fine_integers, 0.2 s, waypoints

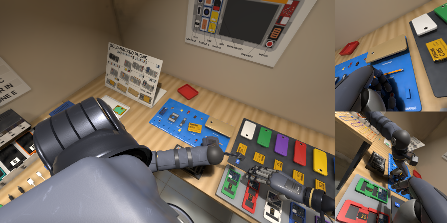R 460 -66 89, -4 26 -97, -13 96 26, 96, tips 15 -12 123, 21 106 124, 4 106 125, -13 107 122, -28 104 102. L 474 162 3, 9 -8 -99, -77 -63 -2, 4, tips 17 -33 106, 18 -61 107, 6 -44 74, -10 -40 66, -21 -39 59. Base. Head 51 51. Camera 97 59 717, 39 49 -78, 78 -62 0
46004,-6550,8920,2053,-30894,-4063,9600,1496,-1207,12305,2110,10567,12423,395,10634,12532,-1255,10671,12162,-2816,10437,10222,47425,16231,264,28008,-13298,1789,416,1712,-3322,10636,1798,-6123,10743,639,-4354,7397,-996,-4022,6588,-2147,-3942,5948,0,0,0,8980,8907

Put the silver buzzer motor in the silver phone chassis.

46011,-6519,8927,2055,-30894,-4061,9600,1492,-1200,12307,2113,10562,12425,393,10631,12533,-1256,10666,12164,-2816,10434,10224,47424,16246,269,28003,-13301,1788,0,1713,-3766,10635,1799,-5730,10740,629,-4293,7415,-1005,-3963,6591,-2150,-3963,5901,6,2,4,8956,8905
